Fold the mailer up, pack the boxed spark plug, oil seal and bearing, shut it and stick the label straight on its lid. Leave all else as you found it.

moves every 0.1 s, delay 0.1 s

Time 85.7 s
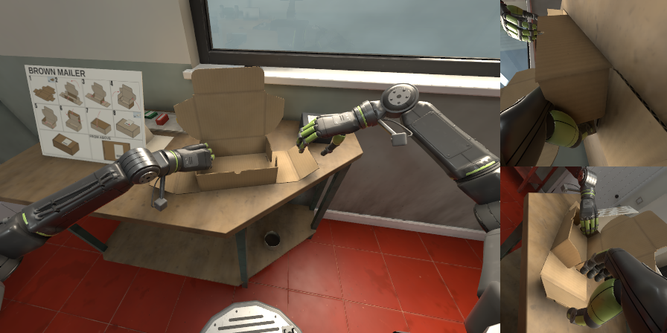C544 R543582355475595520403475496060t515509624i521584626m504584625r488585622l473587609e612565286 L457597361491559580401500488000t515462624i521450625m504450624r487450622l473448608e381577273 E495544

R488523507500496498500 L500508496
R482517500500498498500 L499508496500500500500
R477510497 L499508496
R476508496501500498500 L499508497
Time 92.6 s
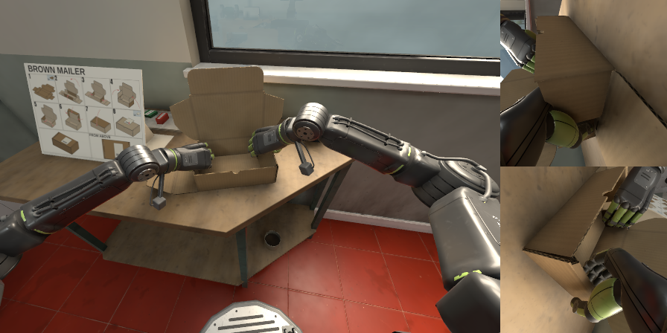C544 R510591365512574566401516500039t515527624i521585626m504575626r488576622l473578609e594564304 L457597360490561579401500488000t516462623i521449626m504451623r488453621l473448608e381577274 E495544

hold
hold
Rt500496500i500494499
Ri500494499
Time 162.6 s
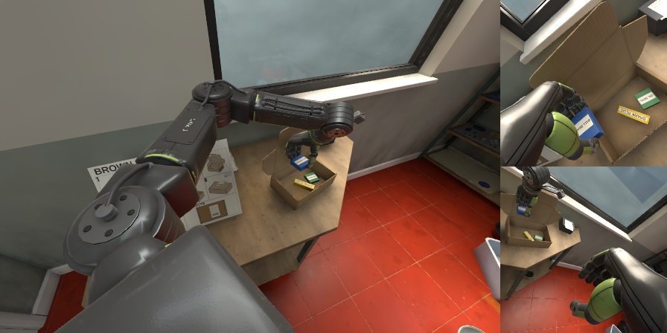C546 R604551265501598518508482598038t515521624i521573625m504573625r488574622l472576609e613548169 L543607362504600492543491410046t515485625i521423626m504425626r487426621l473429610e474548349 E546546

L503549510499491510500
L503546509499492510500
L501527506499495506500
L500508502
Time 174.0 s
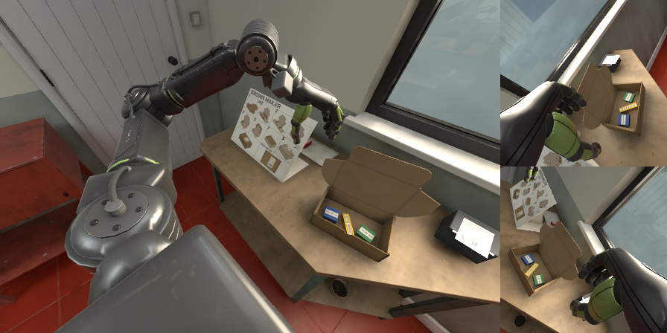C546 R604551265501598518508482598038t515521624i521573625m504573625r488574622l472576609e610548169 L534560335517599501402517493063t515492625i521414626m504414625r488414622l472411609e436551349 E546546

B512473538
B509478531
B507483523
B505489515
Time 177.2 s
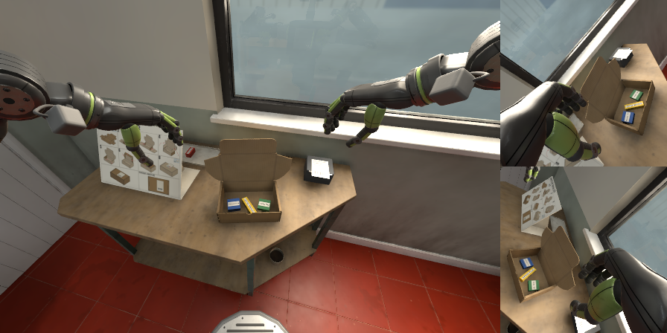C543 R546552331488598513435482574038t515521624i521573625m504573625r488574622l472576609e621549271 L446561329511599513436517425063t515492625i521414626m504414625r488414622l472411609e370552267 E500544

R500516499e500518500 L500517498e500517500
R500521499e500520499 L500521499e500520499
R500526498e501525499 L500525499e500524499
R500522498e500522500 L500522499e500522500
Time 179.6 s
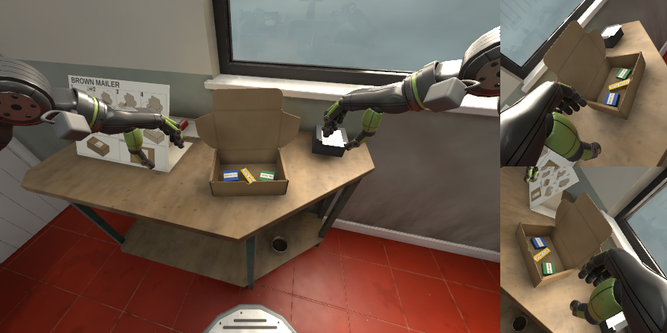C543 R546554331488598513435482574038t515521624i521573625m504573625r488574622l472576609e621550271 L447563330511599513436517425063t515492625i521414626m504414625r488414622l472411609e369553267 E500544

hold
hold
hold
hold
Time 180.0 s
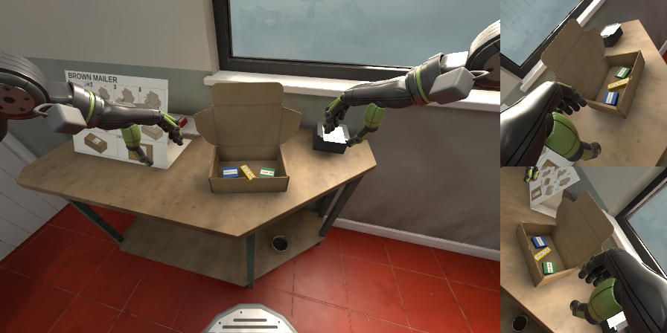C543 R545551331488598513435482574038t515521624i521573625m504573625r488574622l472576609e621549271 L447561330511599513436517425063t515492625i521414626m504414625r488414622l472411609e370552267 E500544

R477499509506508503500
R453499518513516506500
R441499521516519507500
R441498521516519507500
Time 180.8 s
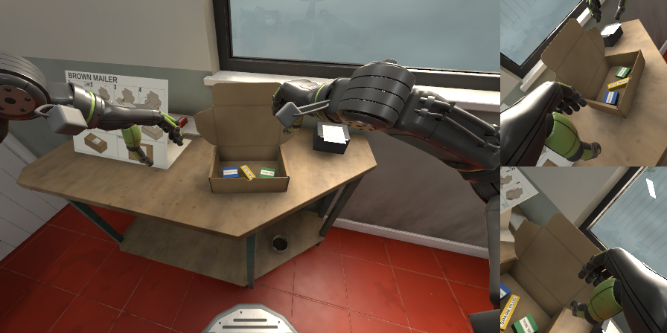C543 R513550346485586549471449581038t514521624i521573625m504573625r488574622l472576609e599549296 L447561330511599513437517425063t515492625i521414626m504414625r488414622l472411609e370552267 E500544

R480471514524507507500e476500514
R489466514525504506500e488500507
R495468517523502505500e495502503
R497474521519501504500e497504502
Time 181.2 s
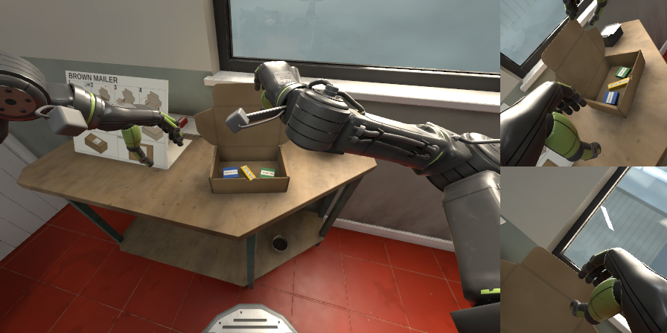C543 R503538354484563576486422561038t515521624i521573625m504573625r488574622l472576609e588549303 L447561330511599513437517425063t515492625i521414626m504414625r488414622l472411609e370552267 E500544

R498482528515500503500
R499488532512500503500
R499494535509500502500
R499496537507500501500e491505504
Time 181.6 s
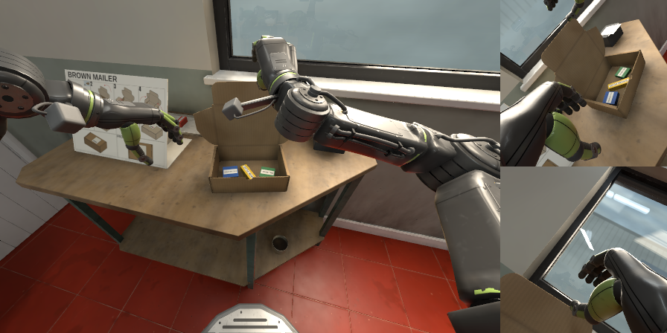C543 R501528366482543589491410542038t515521624i521573625m504573625r488574622l472576609e586551304 L447560330511599513437517425063t515492625i521414626m504414625r488414622l472411609e370551268 E500544

R499496538506500501500e490504504 Le500501500
R500496535506500501500e490506504
R500498521504500501500e492505503
Re497502501
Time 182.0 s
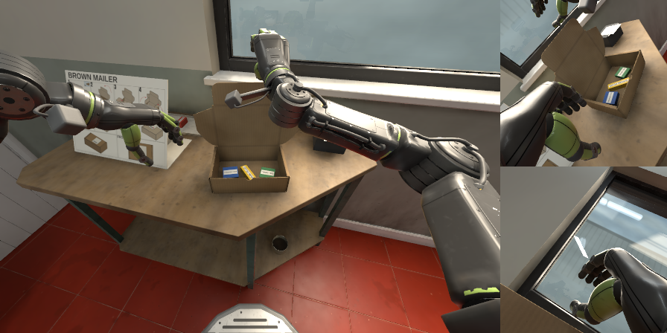C543 R500526383482534592493406533038t515521624i521573625m504573625r488574622l472576609e582554306 L447561329511599513437517425063t515492625i521414626m504414625r488414622l472411609e370552267 E500544

hold
hold
hold
hold
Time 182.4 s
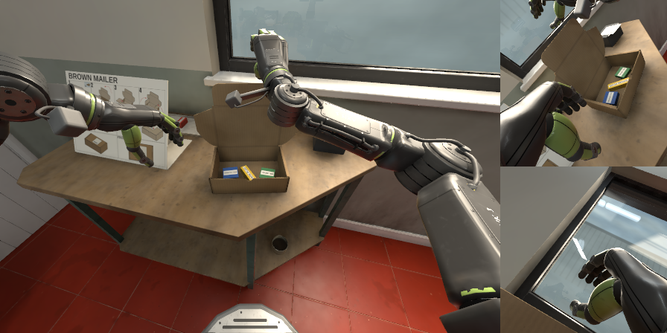C543 R500527384482533593493406532038t515521624i521573625m504573625r488574622l472576609e581555306 L447561329511599513437517425063t515492625i521414626m504414625r488414622l472411609e370552267 E500544

hold
R502498498
hold
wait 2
R501507500
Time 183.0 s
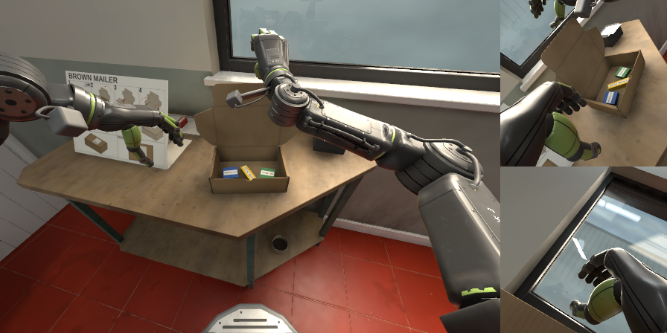C543 R500526384482533593493406532038t515521624i521573625m504573625r488574622l472576609e581555306 L447561329511599513437517425063t515492625i521414626m504414625r488414622l472411609e370552267 E500544

R502515501
R502515500
R502511497
R501509494t500496501
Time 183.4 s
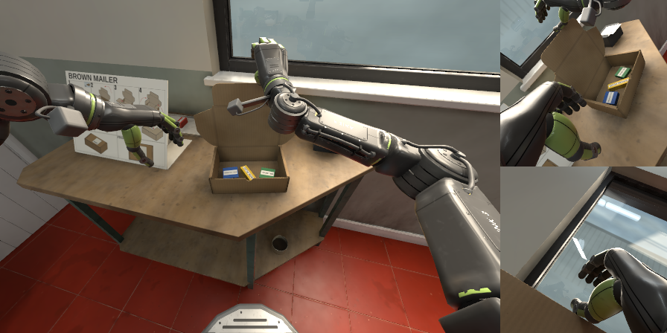C543 R501531385482532593493405532033t515525624i521573625m504573625r488574622l472576609e581558306 L447561329511599513437517425063t515492625i521414626m504414625r488414622l472411609e370552267 E500544

R501510493t500492501
R501510491500500500500t501489501e504505498
R502511489501500500500t501486501e504504498
R501512487501500500500t501483502 Le499498500
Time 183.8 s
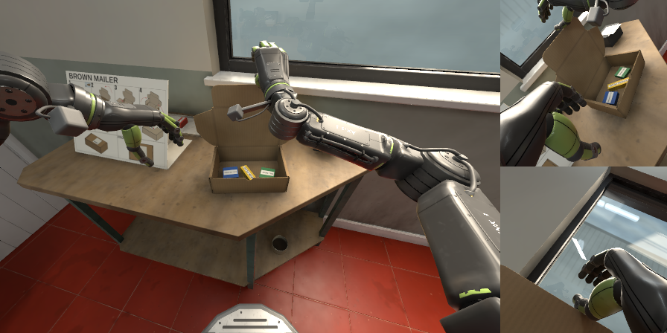C543 R501532381482532593494405531027t515531623i521573625m504573625r488574622l472576609e583559306 L447561330511599513436517425063t515492625i521414626m504414625r488414622l472411609e370552268 E500544

R501514486502500501500t500479502
R501518485504500501500t501477502
R501522484505500501500t501475501
R501528485506500501500t501473501
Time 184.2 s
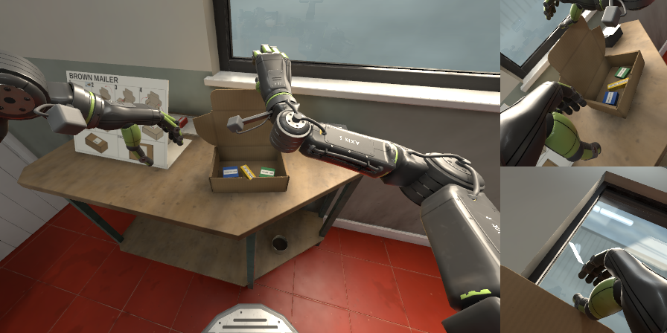C543 R501532373481526595495404526027t515532623i521573625m504573625r488574622l472576609e585561305 L447561330511598513436517425063t515492625i521414626m504414625r488414622l472411609e370552268 E500544

R501533488506500501500t501470501
R502533490508500501500t501472500e504525492
R503525488510500502500e503522492
R503525490509500502500t500494499e502522492
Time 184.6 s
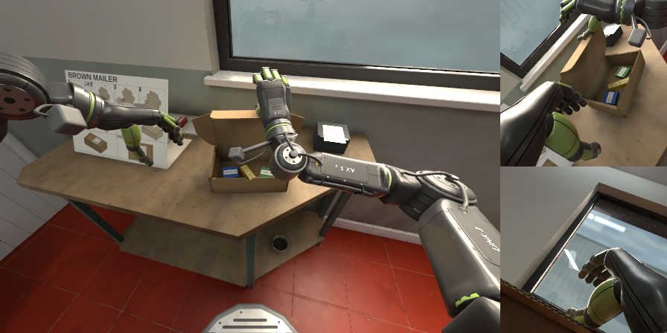C543 R502542366481517597496401516050t516508624i521573625m504573625r488574622l472576609e587570301 L447561330511599513437517425063t515492625i521414626m504414625r488414622l472411609e370552267 E500544

R503527495507500501500t499496500e501520493
R503529501t498495500e500516494
R502529506t498490501e499513495
R501522507t497483502
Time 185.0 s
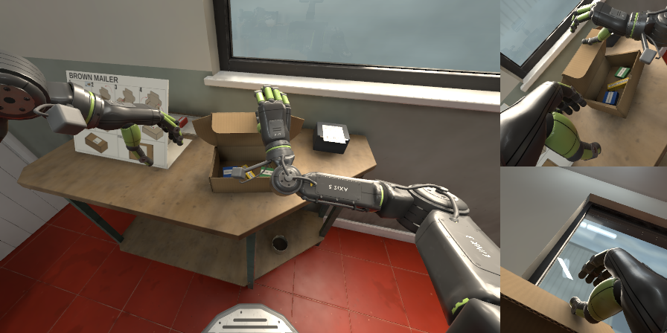C543 R503550364480508598499400508031t518528622i521573625m504573625r488574622l472576609e588577300 L447561330511598513437517425063t515492625i521414626m504414625r488414622l472411609e370552268 E500544

R501515506499500499500t496475503
Rt497482501
Rt497487500
Rt498493500
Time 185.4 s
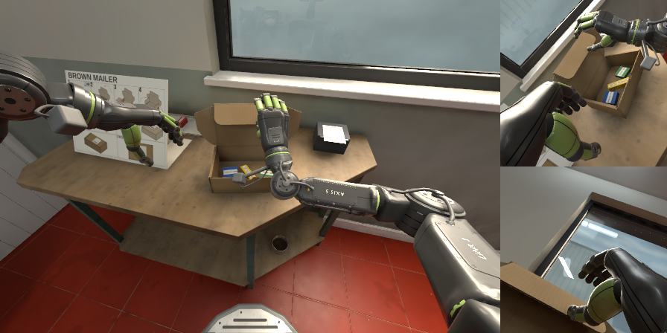C543 R502555365480509598498400508047t515512625i521573625m504573625r488574622l472576609e588579298 L447561330511599513437517425063t515492625i521414626m504414625r488414622l472411609e370552267 E500544

Rt498496499
Rt498499499
Rt498501500
Rt498503500
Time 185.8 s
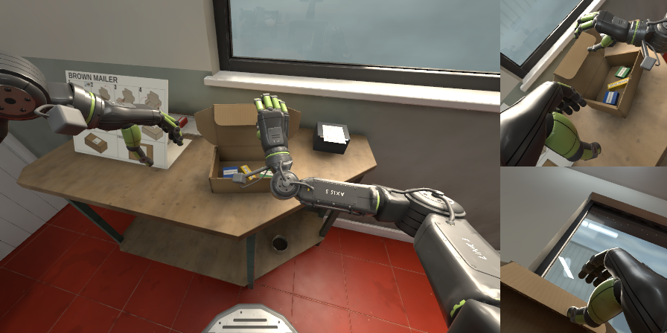C543 R502555365480509598498400509047t515511624i521573625m504573625r488574622l472576609e588579298 L447561330511599513437517425063t515492625i521414626m504414625r488414622l472411609e370552267 E500544

Rt498503500
Rt498503500
Rt498502500
Rt499501500
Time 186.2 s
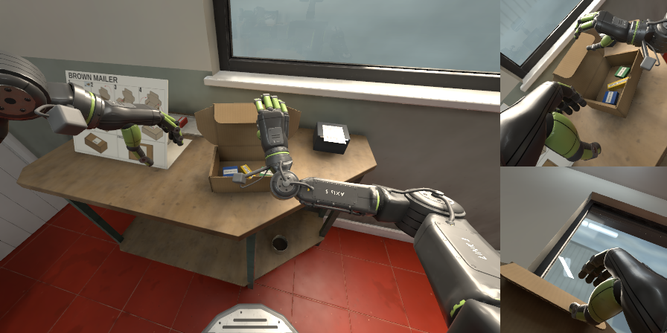C543 R503555365480509598498400509041t514518625i521573625m504573625r488574622l472576609e588579298 L447561330511599513437517425063t515492625i521414626m504414625r488414622l472411609e370552267 E500544

Rt499500500
hold
Rt499499500
hold
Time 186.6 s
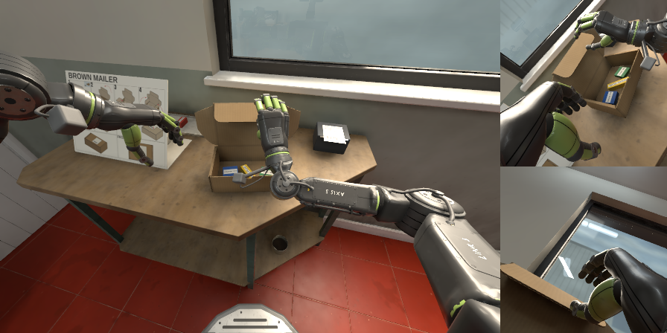C543 R503555365480509598498400509038t514521624i521573625m504573625r488574622l472576609e588579298 L447561330511599513437517425063t515492625i521414626m504414625r488414622l472411609e370552267 E500544

R501499499t500498500
R502491493498501500500
R504479483494501500500t500497500i500501500m500501500r500501500l500501500 L500498500t500498500i500502500m500502500r500502500l500503500
R513473474488501499500t500497500e514481499 L497497500t500489500i500511500m500512500r500511500l500512500
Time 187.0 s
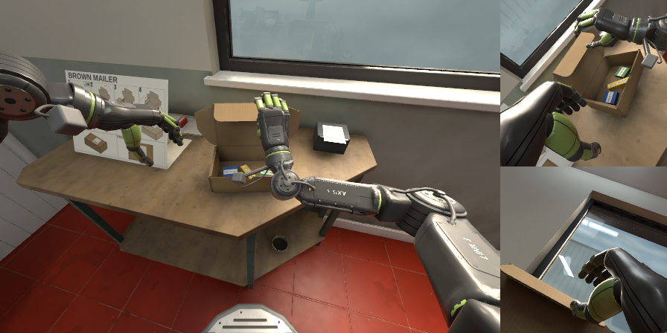C543 R503553363481511598498401511038t515521624i521573625m504573625r488574622l472576609e588579298 L447561330511599513436517425063t515492625i521414626m504414625r488414622l472411609e370552267 E500544

R524475468482502499500t500497500e523474496 L494495500500499500500t500489500
R532480467479502499500e526471492 L492494503500496499500t500494500i500502500m500501500r500505500l500504500
R534484470479501499500t501500500e528471488 L492494506500493498500t500501500i500502500m500502500r500501500l500501500
R532489480480501500500t500501500 L494496510498489497500t500496499i500504499m500502499r500501500l500501500
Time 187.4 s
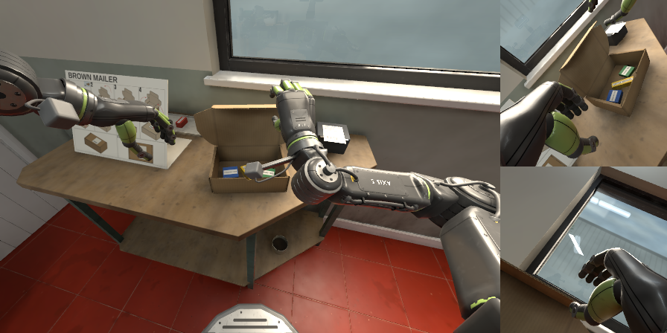C543 R513544350483537591497407537042t515518624i521574625m504574625r488575622l472577609e596569296 L443559331512598513440518422046t515483625i521422626m504422625r488423622l472421609e369551266 E500544

R528493490482501501500 L496498515497483495500t501481496i500513498m500509498
R525497499485501501500t500501500 L498499518496479493500t500499500i500501500m500501500
R524498503487501502500 L499499519496476492500t500502501i500498501m500500501
R524499505487501502500 L500498520496475492500
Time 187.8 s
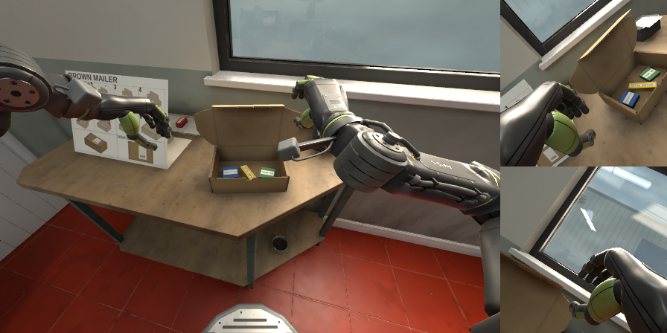C543 R525543346484558580498419559041t515519624i521574625m504574625r488575622l472577609e606560290 L442559338517598512464517408032t515475623i521429625m504427625r488425622l472423609e370551268 E500544

R523500506487501502500 L500498520496476492500
R522500511485501503500 L500497523497479493500
R520501519482501503500e507487494 L501495526498484495500
R517503529479500503500 L504492530499490497500
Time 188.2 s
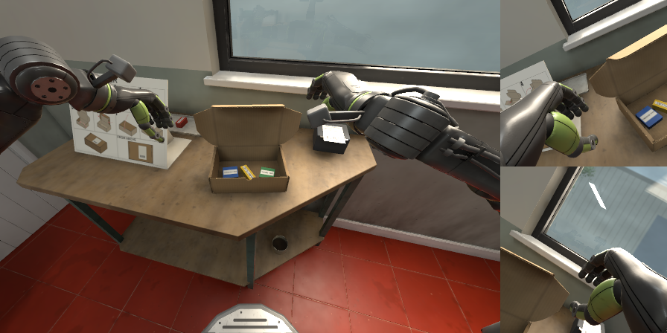C543 R534544350482574565501434575040t515519624i521574625m504574625r488575622l472577609e611556284 L441558348524596514498514401040t515481625i521425626m504426625r488425622l472423609e374551275 E500544

R514505536477499504500 L506490534500495499500
R508507539477499504500 L510490536500498500500
R501509539478499504500 L515492536
R493512537479499503500 L521494535e526490525
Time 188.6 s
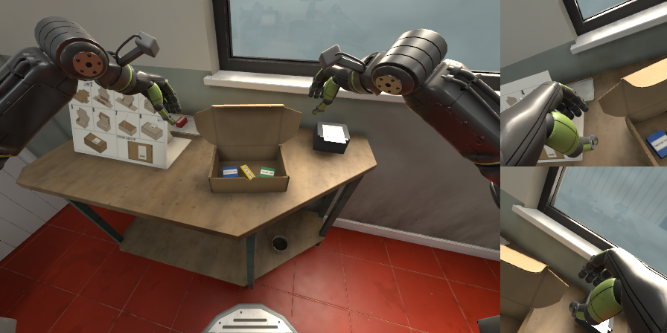C543 R539547365477590537503463593040t515519624i521574625m504574625r488575622l472577609e608551288 L445554363525596514506513401040t515481625i521425626m504426625r488425622l473423609e382549286 E500544

R488514534480498502500 L524497533e526492523
R490510522487499501500 L518498522
R495503508495500500500 L508499508
hold
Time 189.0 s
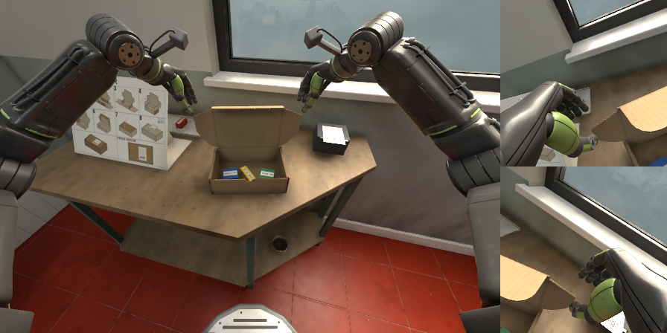C544 R535553376474596513502487599040t515519624i521574625m504574625r488575622l472577609e595548298 L453555375525596514506513401040t515481625i521425626m504426625r488425622l473423609e393547295 E500544

L500497497
hold
hold
L500500500
